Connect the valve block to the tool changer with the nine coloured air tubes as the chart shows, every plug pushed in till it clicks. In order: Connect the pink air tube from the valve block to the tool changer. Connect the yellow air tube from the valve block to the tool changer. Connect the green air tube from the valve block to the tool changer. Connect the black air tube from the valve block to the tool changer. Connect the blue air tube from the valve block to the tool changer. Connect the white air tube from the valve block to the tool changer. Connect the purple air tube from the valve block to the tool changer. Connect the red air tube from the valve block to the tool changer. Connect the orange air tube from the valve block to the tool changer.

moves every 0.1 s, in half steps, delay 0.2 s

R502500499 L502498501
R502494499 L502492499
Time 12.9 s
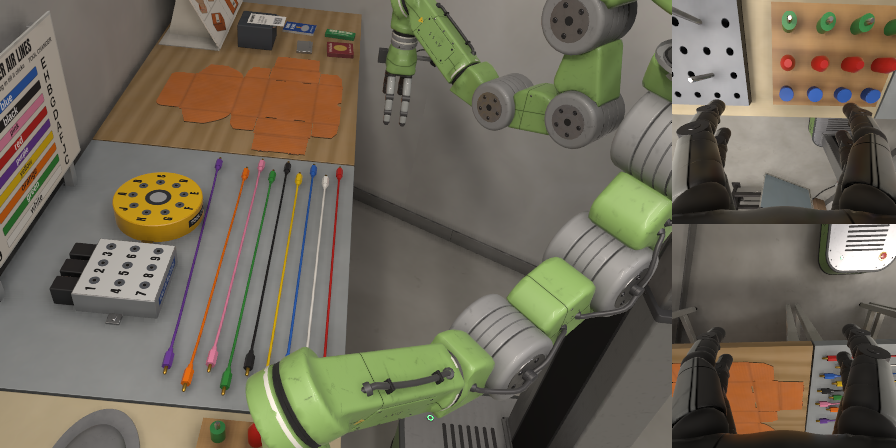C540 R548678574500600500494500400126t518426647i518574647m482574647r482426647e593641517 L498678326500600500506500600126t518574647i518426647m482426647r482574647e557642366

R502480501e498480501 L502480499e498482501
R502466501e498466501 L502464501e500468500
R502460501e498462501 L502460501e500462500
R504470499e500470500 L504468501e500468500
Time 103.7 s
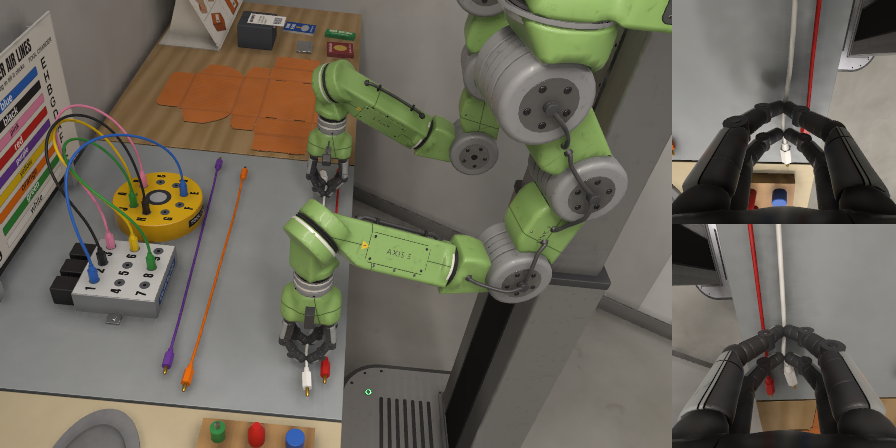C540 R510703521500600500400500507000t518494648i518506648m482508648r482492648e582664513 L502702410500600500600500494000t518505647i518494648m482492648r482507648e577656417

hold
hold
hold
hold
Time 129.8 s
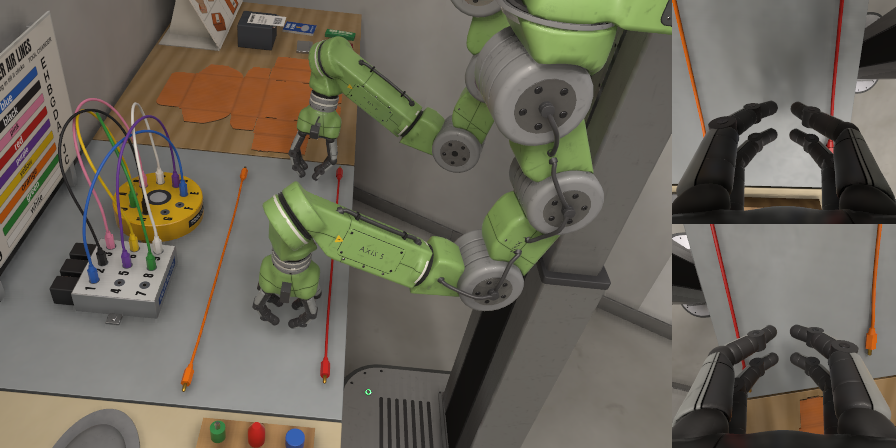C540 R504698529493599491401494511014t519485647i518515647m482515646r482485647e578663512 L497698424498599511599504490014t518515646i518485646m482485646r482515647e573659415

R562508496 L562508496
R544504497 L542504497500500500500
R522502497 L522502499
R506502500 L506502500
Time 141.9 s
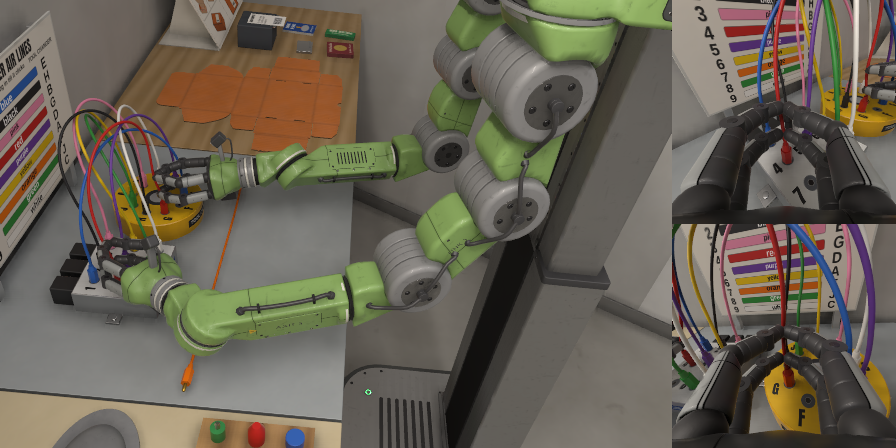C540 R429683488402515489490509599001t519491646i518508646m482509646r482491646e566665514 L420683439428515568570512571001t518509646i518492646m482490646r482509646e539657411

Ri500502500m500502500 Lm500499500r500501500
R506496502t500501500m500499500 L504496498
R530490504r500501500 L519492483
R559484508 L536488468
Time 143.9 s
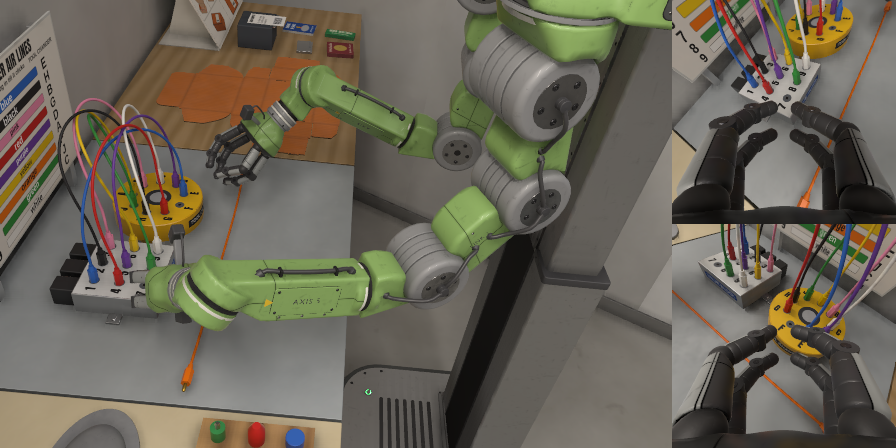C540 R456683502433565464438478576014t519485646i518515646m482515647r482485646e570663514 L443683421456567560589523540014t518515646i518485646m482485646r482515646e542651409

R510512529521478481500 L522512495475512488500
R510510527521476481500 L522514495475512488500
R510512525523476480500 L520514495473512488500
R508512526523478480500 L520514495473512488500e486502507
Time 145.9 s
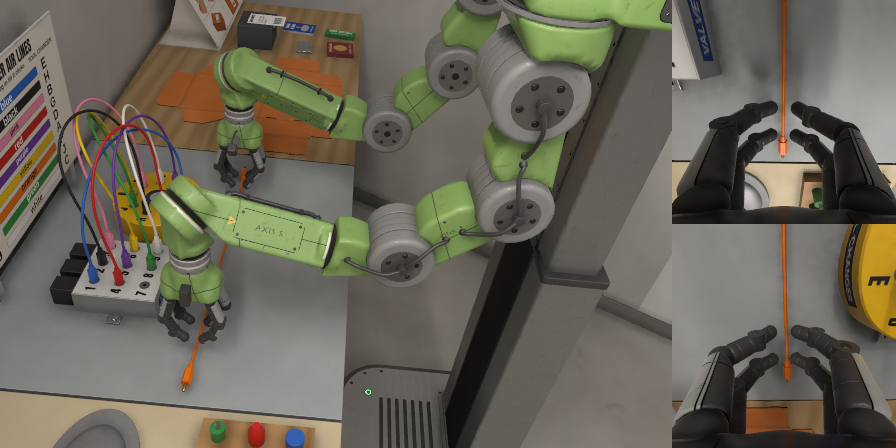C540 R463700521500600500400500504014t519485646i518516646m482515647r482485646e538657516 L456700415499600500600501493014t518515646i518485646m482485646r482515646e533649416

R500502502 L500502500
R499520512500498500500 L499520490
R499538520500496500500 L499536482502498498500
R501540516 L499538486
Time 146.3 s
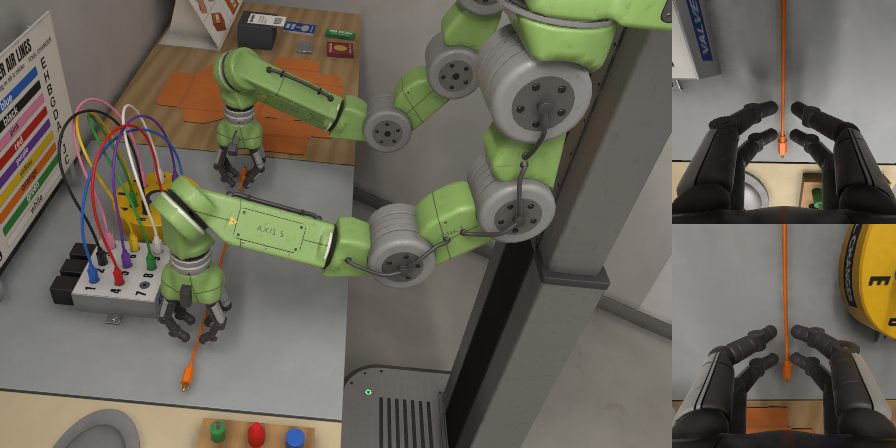C540 R463701522500600500400500504014t519485646i518516646m482515647r482485646e538657517 L456701415499600500600501493014t518515646i518485646m482485646r482515646e533649416

R500530506t500503500i500498500m500497500r500502500 L500530494t500498500i500502500m500502500r500499500
R500518502t500505500i500495500m500495500r500504500 L502520498t500496500i500505500m500505500r500496500
R504510500r500504500 L502510500t500496500
R506508500t500505500i500496500m500496500r500504500 Lt500496500i500505500m500504500
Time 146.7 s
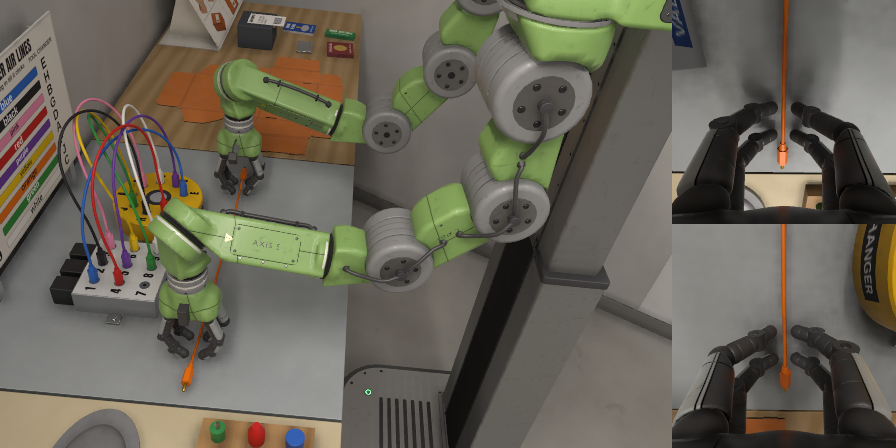C540 R462708524500600500400500503012t519487647i518514646m482514646r482486646e538658517 L456708413501600501600500493012t518514646i518486646m482486646r482515646e533651415

Rt500505500i500495500m500495500r500504500 Lt500496500i500505500m500504500r500496500
Rr500504500 Lt500496500i500505500m500504500
Rt500505500i500495500m500495500r500504500 Lt500496500i500505500m500504500r500496500
Rt500505500i500495500m500495500r500505500 Lt500495500i500505500m500504500r500496500
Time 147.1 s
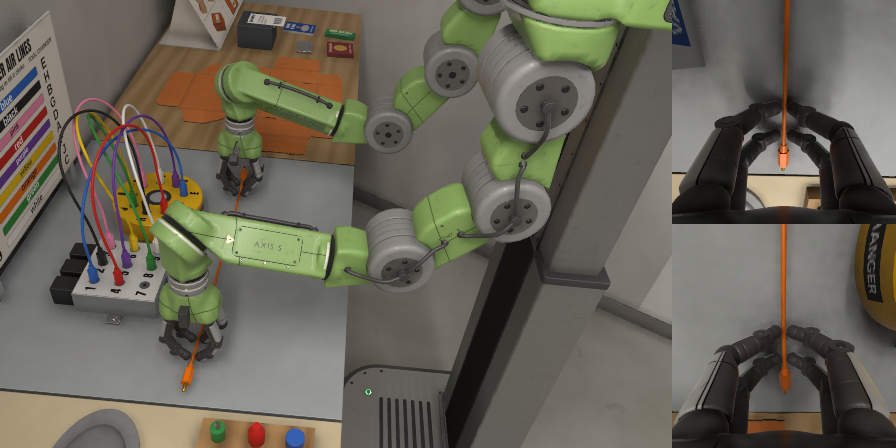C540 R462708524500600500400500503001t519492647i518509647m482509647r482490646e538658517 L456708413500600501600500493001t518509646i518491646m482490646r482510646e533651415

Rt500506500i500494500m500494500r500506500 Li500506500m500505500r500495500
Rt500507499i500493499m500493499r500507499 Lt500494500m500505500r500495500
Ri500492499m500495499r500508499 L504508500t500493499i500507499m500506499r500494499
R502504500t500509496i500489495m500489495r500511495 L504502500t500497499i500503499m500508499r500493499
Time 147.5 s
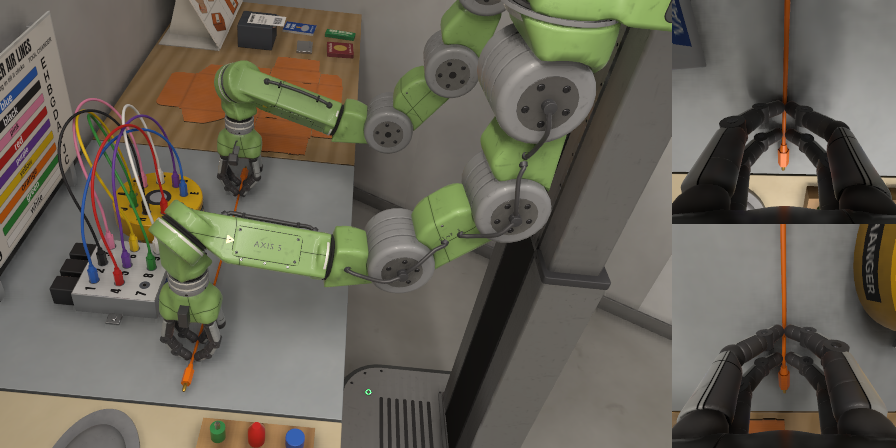C540 R462708524500600500400500503000t519493648i518508648m482508648r482491648e538658517 L456708413500600501600501494000t518508648i518493648m482491647r482509647e532651415

R502494500t500516492i500479489m500479489r500521489 L502492500i500503498m500506499r500492499
R502476500t500523487i500469481m500469482r500531482 L502476500t500491496i500512495m500510496r500490496
R504462500t500524486i500468480m500467480r500532481 L502462502t500483492i500522489m500520489r500479489
R506470500 L506470500t500477488i500531482m500530482r500471482
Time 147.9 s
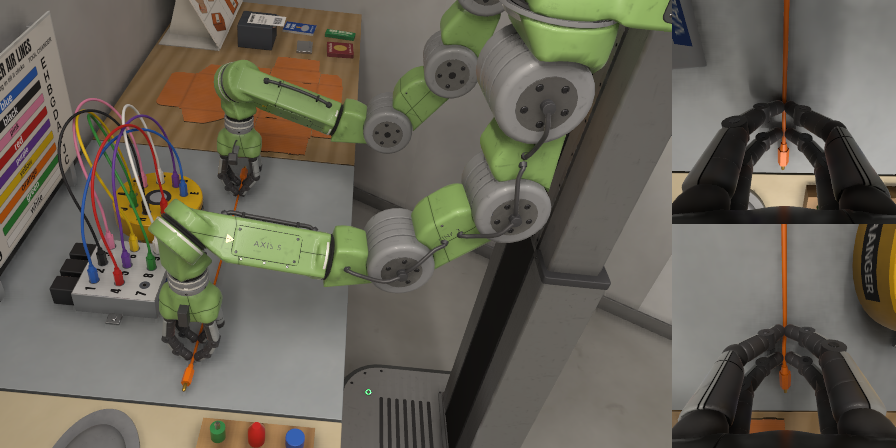C540 R462707524500600500400500503000t519494648i518507648m482508648r482492648e538658517 L455707413500600501600500493000t518507648i518492648m482492649r482509649e532650415

L506488500t500477487i500533480m500531480r500469480
Rm500468481
L500498500r500470481
hold
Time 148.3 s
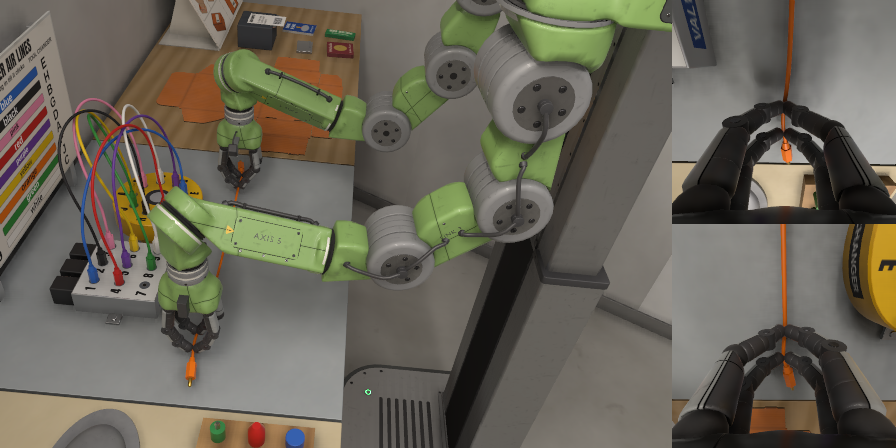C540 R463703524500600500400500503000t519495648i518507648m482507648r482492648e537657517 L456702413500600501600500494000t518504647i518494648m482493648r482508648e532649415

hold
hold
hold
R502490500494508504500 L500490500506496504500
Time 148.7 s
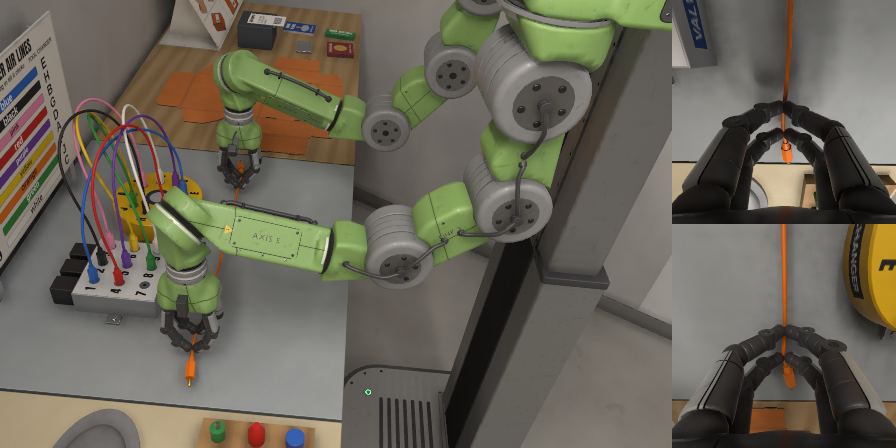C540 R462703524500600500400500503000t519495648i518507648m482507648r482492648e537657517 L456703413500600501600500494000t518504647i518494648m482493648r482508648e532649415

R498480502489516509500 L498482498514490507500
R498474502485524513500 L496474498521488511500
R496472502483528517500 L498472496525486512500
R498472500481528517500 L496470498527486514500
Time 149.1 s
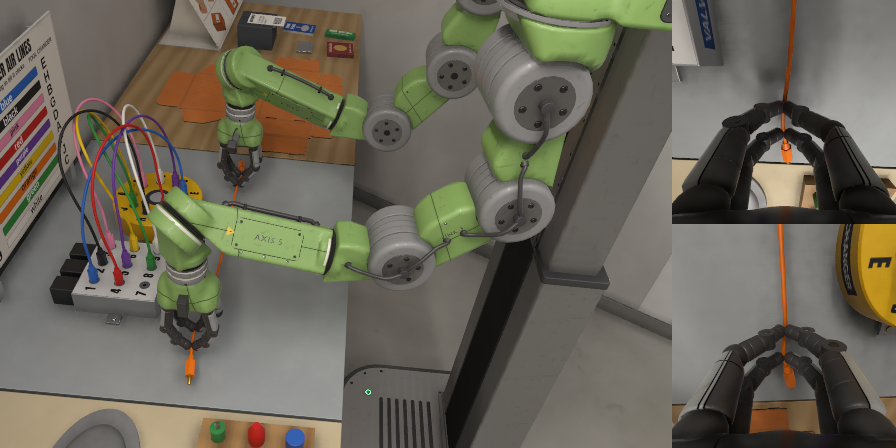C540 R462700524496600495401496511000t519495648i518507648m482507648r482492648e539657518 L455700413497600508600503498000t518504647i518494648m482493648r482508648e534649413

R498470500481528517500 L498472498527486514500
R498470498481528519500 L496470498527486512500
R496472494481528519500 L496472502527486512500
R495474490481528519500 L494472504525484512500
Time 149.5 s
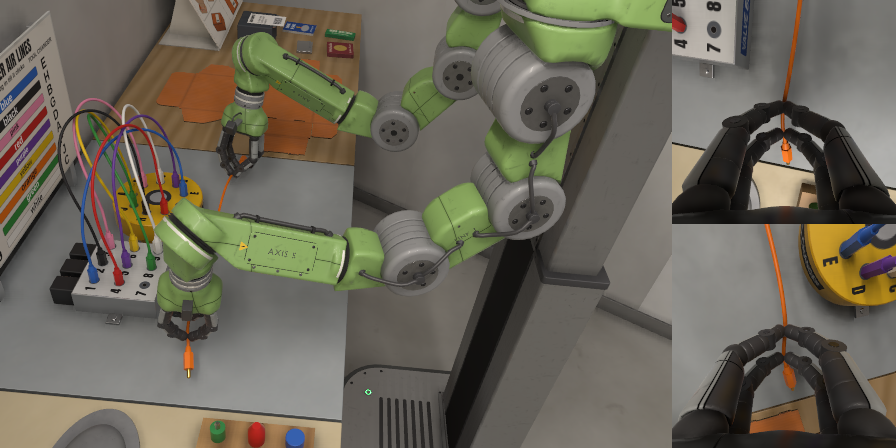C540 R460694524481597484406487532000t519495648i518507648m482507648r482492648e545658519 L454694413485596525599513510000t518504647i518494648m482493648r482507648e538649411

R497474486481528519500 L494474506525484512500
R499476482483526519500 L494474506527486514500
R499478478483526521500 L497474508527486514500
R498480476481526523500 L495476512527486514500
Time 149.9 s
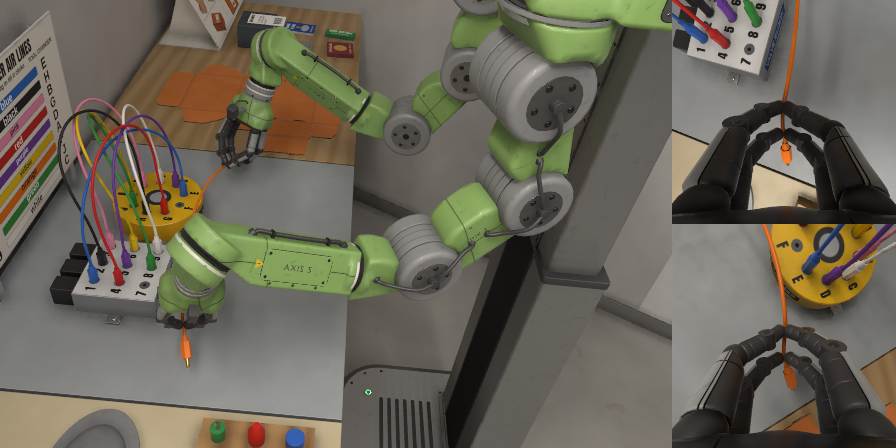C540 R459688521463590477418480553000t519495648i518507648m482507648r482492648e552660518 L452688414473587540595518524000t518504647i518494648m482493648r482507648e542649410

R500480474481526523500 L495476514527486512500
R500482472481524523500 L495478514527486512500
R500482470479522523500 L493478514527486514500
R500484468479522523500e532502492 L493480516527486514500e524518506
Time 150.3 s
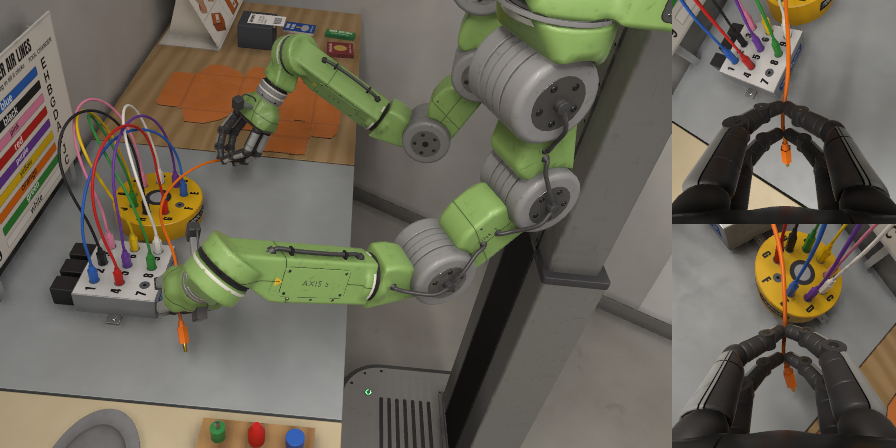C540 R458684516445580474433477570000t519495648i518507648m482507648r482493648e563662516 L450683417460575553590521538000t518504647i518494648m482493648r482507648e547651410

R500484468480522525500t500521488e559502488 L493482518525484514500
R500486468480522527500 L491484521525484514500
R498484466480520527500 L489484521527486514500
R494486464478518527500 L487488521527486512500r500471482
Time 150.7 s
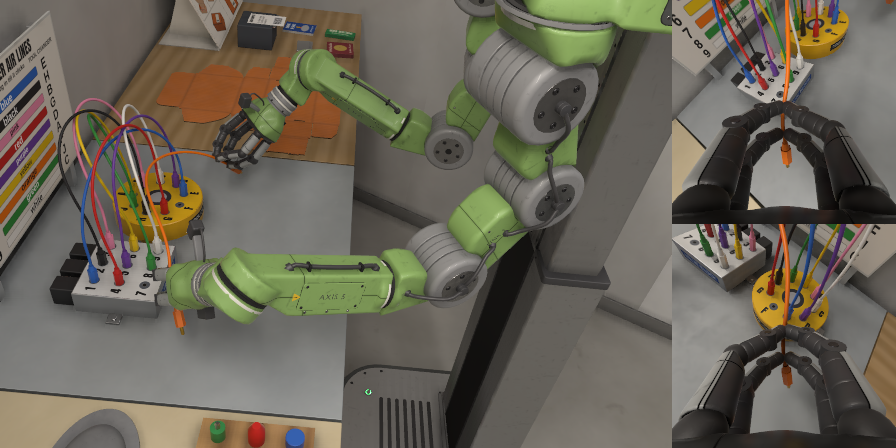C540 R456680509429565474450478584000t519497647i518507648m482507648r482493648e575663513 L447678421447559560583522552000t518504647i518494648m482492648r482507647e552654412

R490486465476518528500 L485488521527486512500
R486488467476516526500 L485492521525486514500
R484490467476514526500 L483496521525484514500
R478492469474514528500 L483500521527484514500
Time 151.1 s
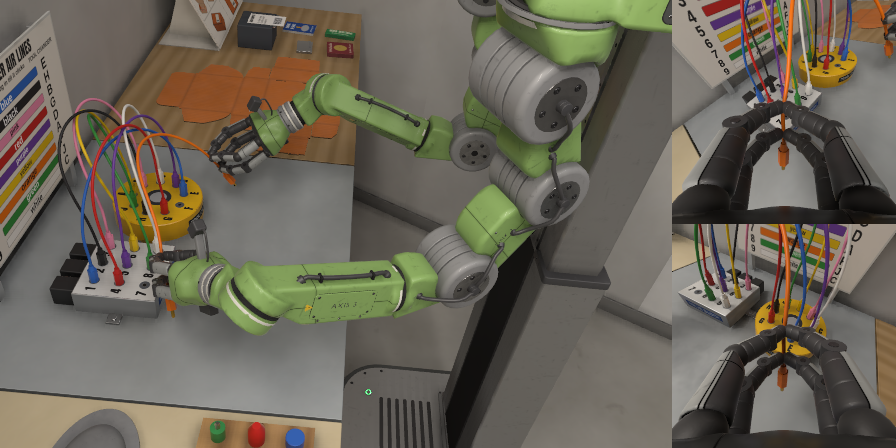C540 R454677502415546476465485593000t519497647i518507648m482505648r482494647e584662514 L444675425436542564575518563000t518504647i518494648m482493648r482506647e556656413

R472496472474514528500 L481500521527486514500
R462500476475512524500 L475502524523488513500
R453504481477510521500 L468506528519488511500
R445508486485506513500 L462508533
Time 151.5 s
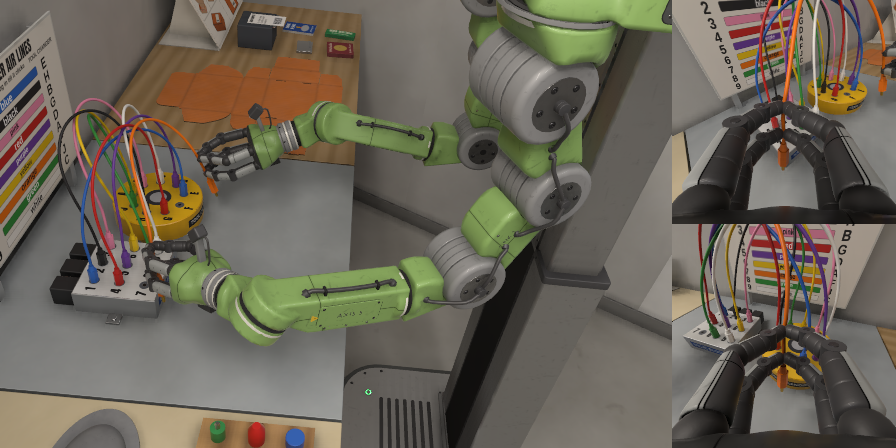C540 R448675496406525478477497597000t519497647i518507648m482505647r482494647e583663516 L439674430426523563567512574000t518504647i518494648m482493648r482506647e558658415

R445508487 L462508533504498502500
R461502492 L473504524
R484500495 L491502513
R498498498 L500498504
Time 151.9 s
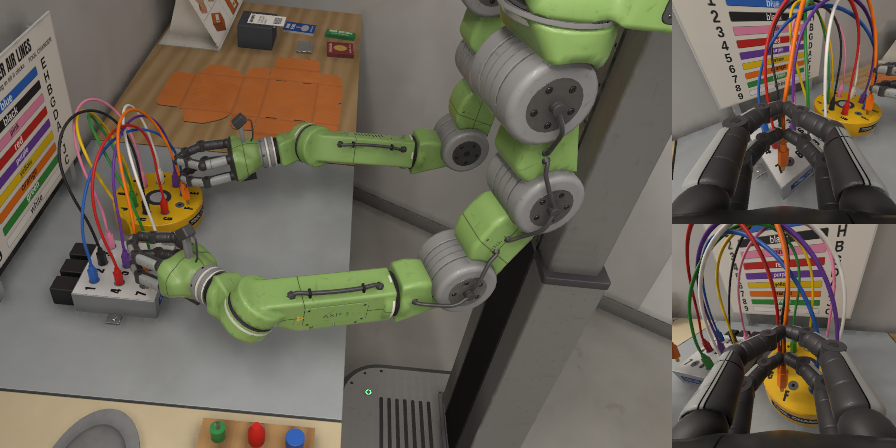C540 R436677493403516480480504598000t519497647i518507648m482505647r482494647e573665515 L431676436423516562563508577000t518504647i518494648m482493648r482506647e554659414

hold
hold
L502498500
R500500502
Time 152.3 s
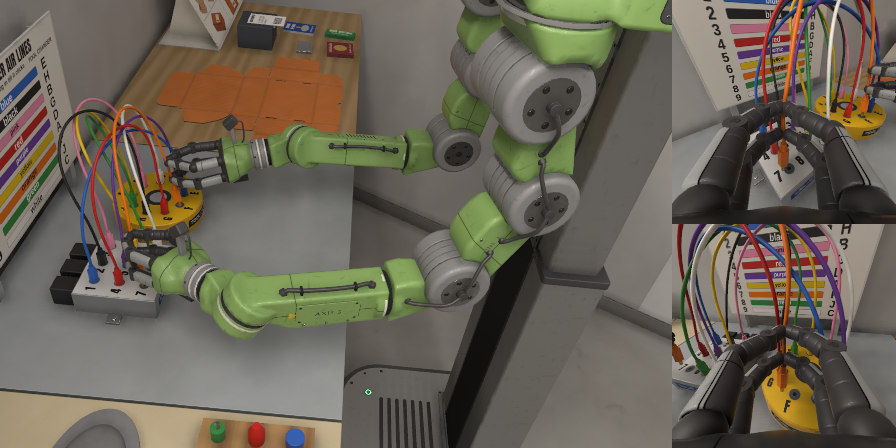C540 R435676492403516480480504598000t519497647i518507648m482505647r482494647e572665515 L430676437423516562563509577000t518504647i518494648m482493648r482506647e554659414

hold
hold
hold
hold
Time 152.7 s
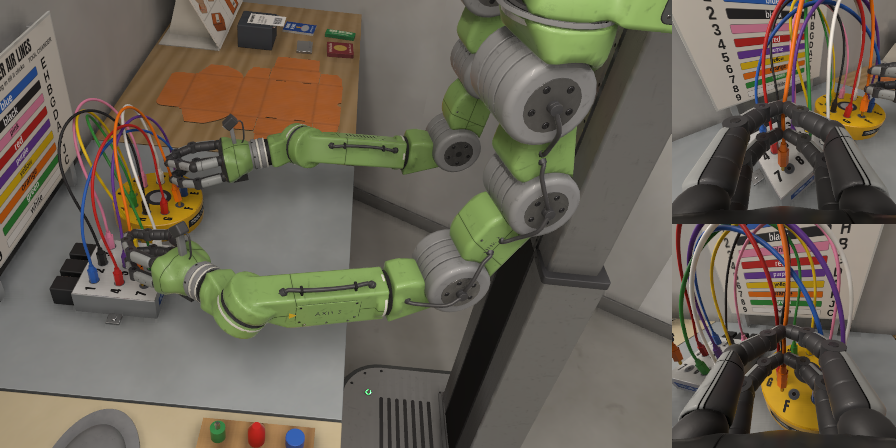C540 R435677492403516480480504598000t519497647i518507648m482505647r482494647e572665515 L430676437423516561563509577000t518504647i518494648m482493648r482506647e554659414

hold
hold
hold
hold
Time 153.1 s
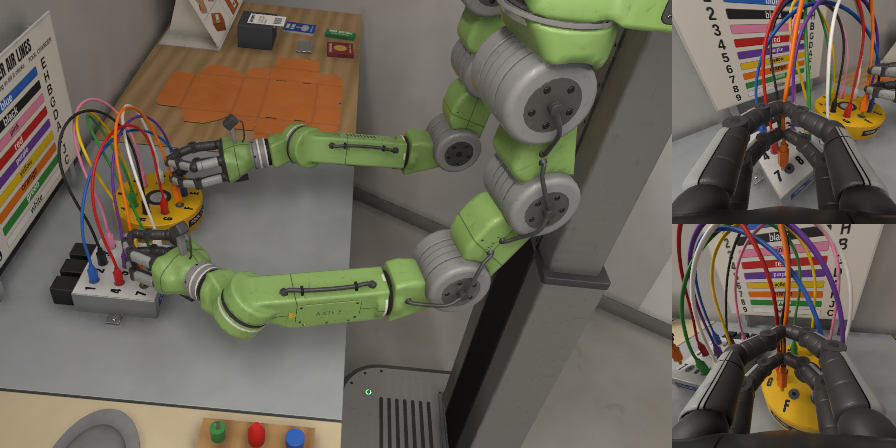C540 R435677492403516480480504598000t519497647i518507648m482505647r482494647e572665515 L430676437423516561563509577000t518504647i518494648m482493648r482506647e554659414

hold
hold
hold
hold
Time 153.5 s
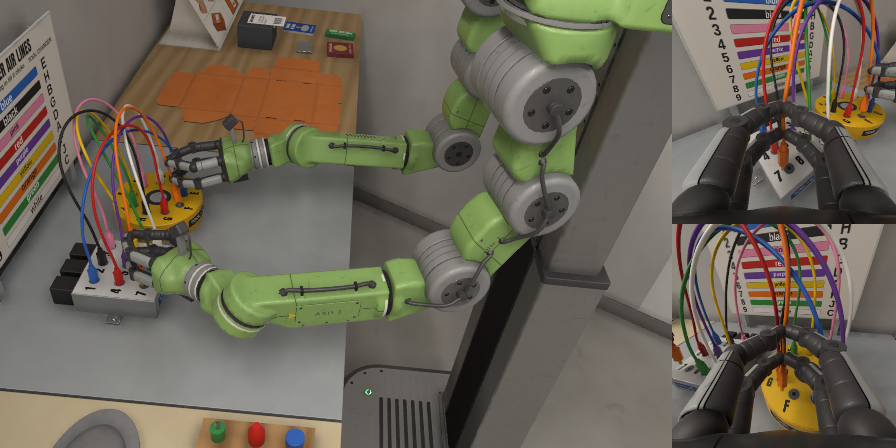C540 R435677492403516480480504598000t519497647i518507648m482505647r482494647e572665515 L430676437423516562563509577000t518504647i518494648m482493648r482506647e554659414

hold
hold
hold
R502498500502500502500
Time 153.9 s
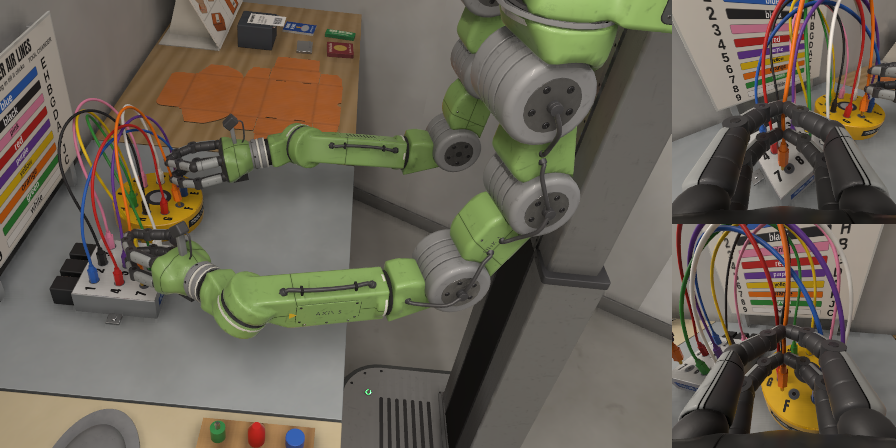C540 R435677492403516480480504598000t519497647i518507648m482505647r482494647e572665515 L430676437423516561563509577000t518504647i518494648m482493648r482506647e554659414

R502500502508500503500 L498500504504498498500
R500502506516498505500 L497502508508498495500
R501500508518498505500 L497502508510498495500
R500500506516498503500 L499502508508498495500
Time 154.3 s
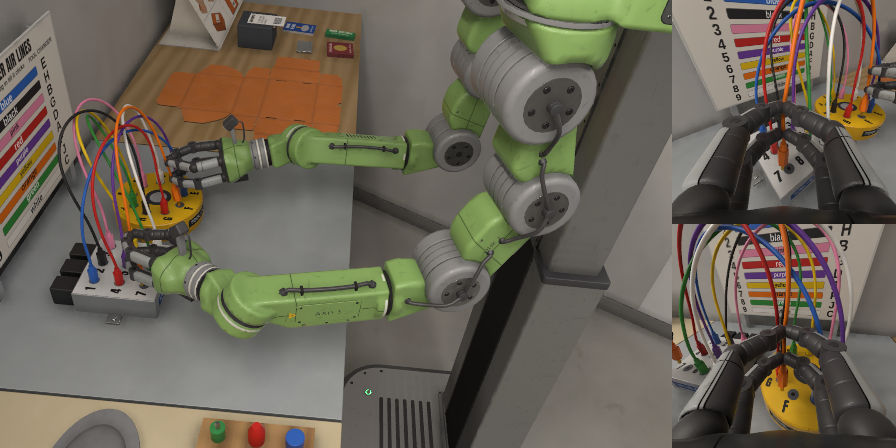C540 R435677493403515480480500598000t519497647i518507648m482505647r482494647e572665515 L430677438422516561563506578000t518504647i518494648m482493648r482506647e553659414

R500500504510498501500
L500500502502500498500
hold
L502498500
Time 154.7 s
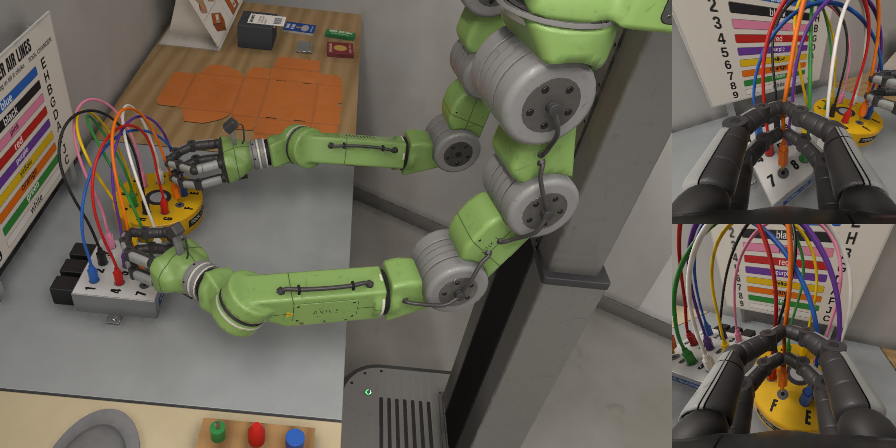C540 R434677494403515480479490597000t519497647i518507648m482505647r482494647e572665515 L429677439422515561562501578000t518504647i518494648m482493648r482506647e553659414

hold
hold
hold
hold
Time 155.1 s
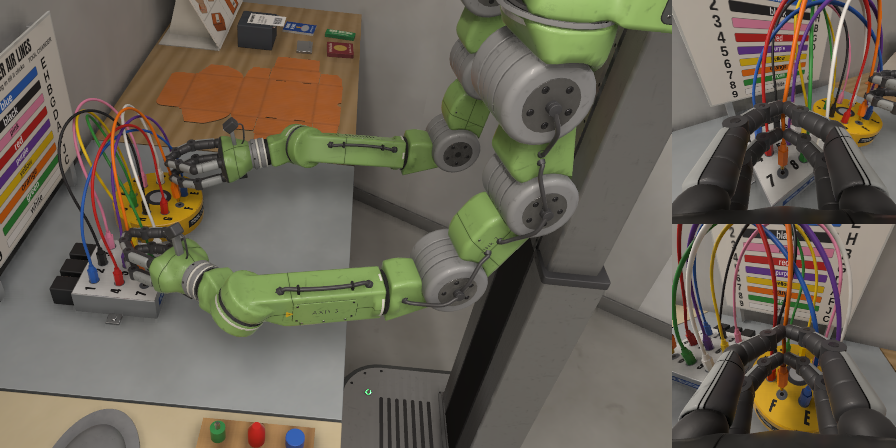C540 R434677494403516480479490597000t519497647i518507648m482505647r482494647e572665515 L429677439423516561562501578000t518504647i518494648m482493648r482506647e553659414

R504498500 L502496500
R504496500
hold
hold
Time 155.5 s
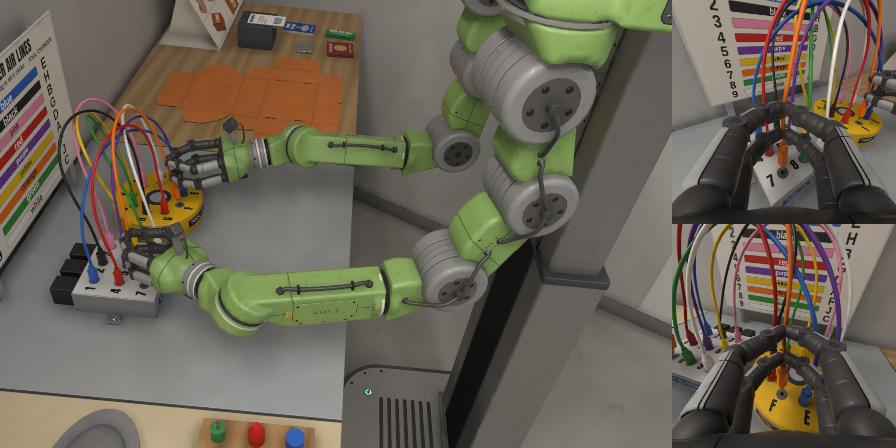C540 R435677494403516480479490597000t519497647i518507648m482505647r482494647e572665515 L429677439423516561562501578000t518504647i518494648m482493648r482506647e553659414

hold
hold
hold
hold
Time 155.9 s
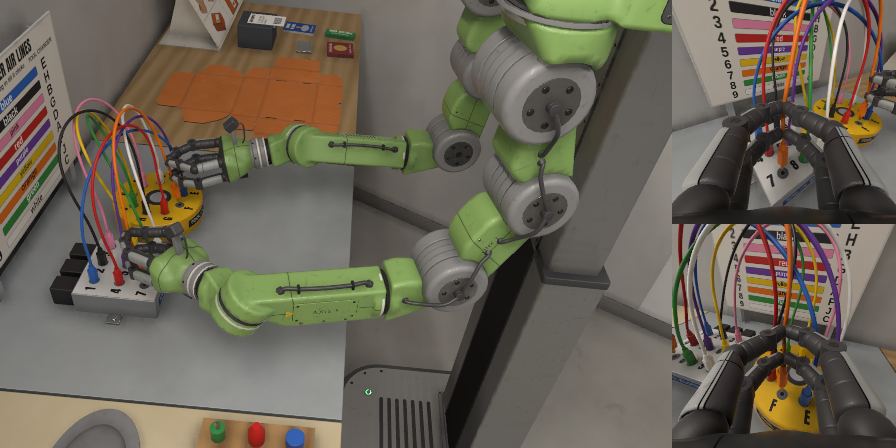C540 R435677494403516480479490597000t519497647i518507648m482505647r482494647e572665515 L429677439423516561562501578000t518504647i518494648m482493648r482506647e553659414

hold
hold
hold
hold
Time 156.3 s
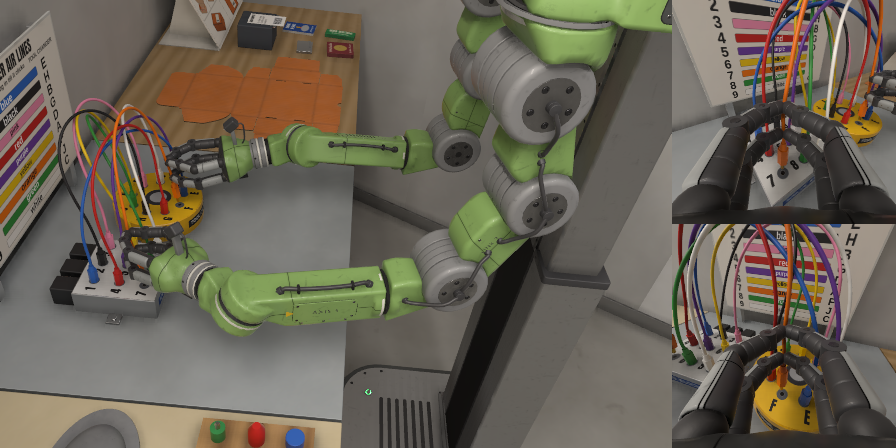C540 R435677494403516480479490597000t519497647i518507648m482505647r482494647e572665515 L429677439423516561562501578000t518504647i518494648m482493648r482506647e553659414

hold
hold
hold
hold
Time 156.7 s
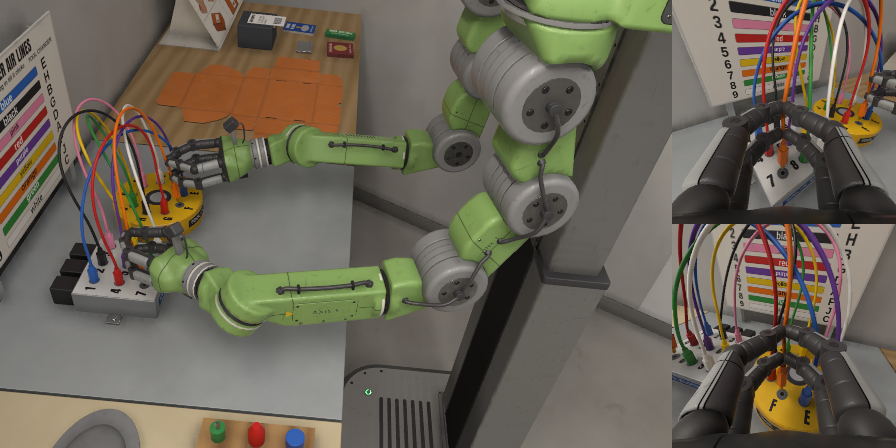C540 R435677494403516480479490597000t519497647i518507648m482505647r482494647e572665515 L429677439423516561562501578000t518504647i518494648m482493648r482506647e553659414

R504506504 L508502499
R506512506 L510504497
R506512504 L508506497
R502508502 L502508502
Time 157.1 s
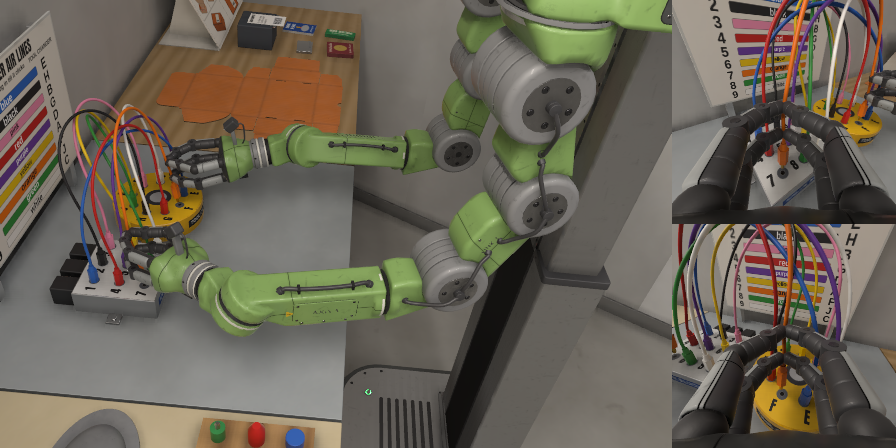C540 R435678494403516480478490597000t519497647i518507648m482505647r482494647e573665515 L430678439423516561562501578000t518504647i518494648m482493648r482506647e554659414

R498508500 L500510504
R498510500 L500512502
R502510502 L504512498
R508512503502500500500 L508510493
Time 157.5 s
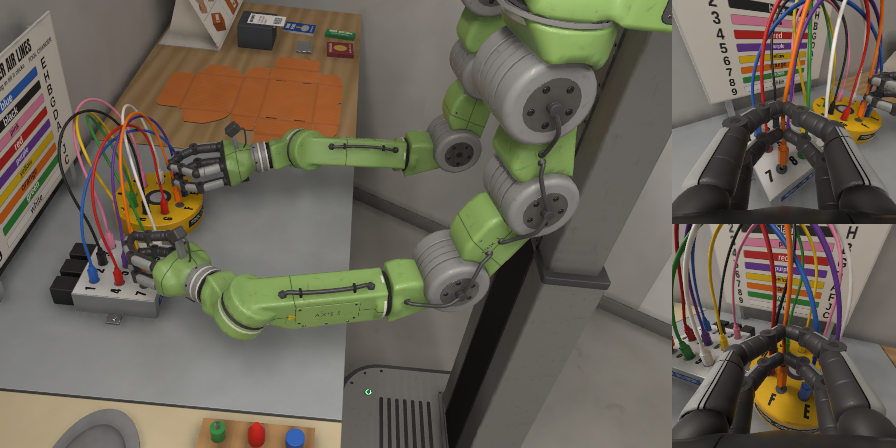C540 R435680494403515480479490597000t519497647i518507648m482505647r482494647e572665515 L430679439423515561562501578000t518504647i518494648m482493648r482506647e553659414

R510518505 L510516493
R510526503 L508524495
R504534502 L506534500
R502540500 L502538500
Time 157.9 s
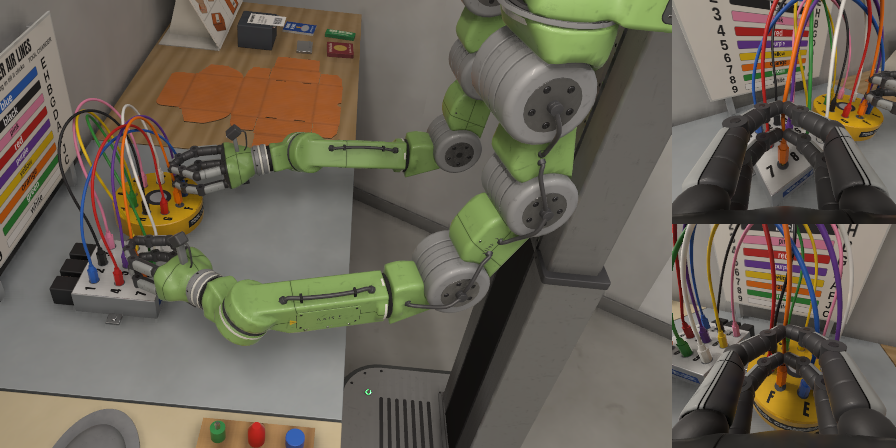C540 R436682495403515480479489597000t519497647i518507648m482505647r482494647e573665515 L431682438422515561562501578000t518504647i518494648m482493648r482506647e553659414

R502536502 L502534502
L500524502
hold
R500526500
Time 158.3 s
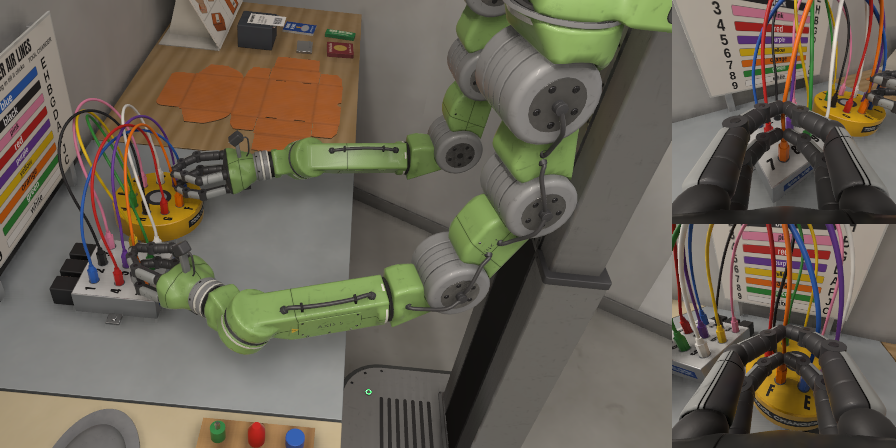C540 R436685495403513481479489597000t519497647i518507648m482505647r482494647e572665515 L431684437422514561562501578000t518504647i518494648m482493648r482506647e553660414

hold
R500524498 L500522504
R500508498 L500508504
R500494498i500469481m500471482r500529482 L500496502i500531481m500530482r500472483
R500496500t500513492i500477487m500480488r500521488 L500496502t500486491i500523486m500522487r500480488
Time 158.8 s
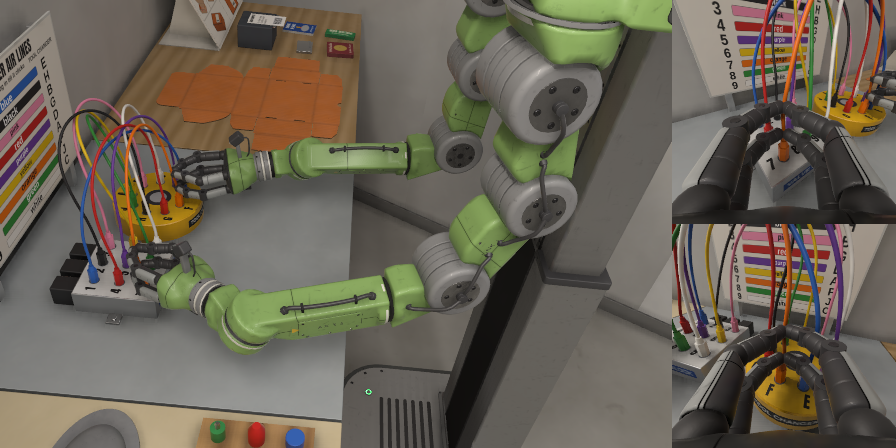C540 R436684495403513481479489597000t519497647i518507648m482505647r482494647e572665515 L431684437422514561562501578000t518504647i518494648m482493648r482506647e553660414

Rt500499497i500494495m500496495r500505495 Lt500500497i500505495m500506495r500496496
R502500500t500489499i500506498m500509499r500493499 Lt500510499i500493498m500494498r500507499
R502500500500500500500t500488501i500509499m500510500r500491500 Lt500511500i500490499m500492499r500509500
Rt500489501i500511500m500511500r500491500 Lt500510501i500489501m500492500r500509501
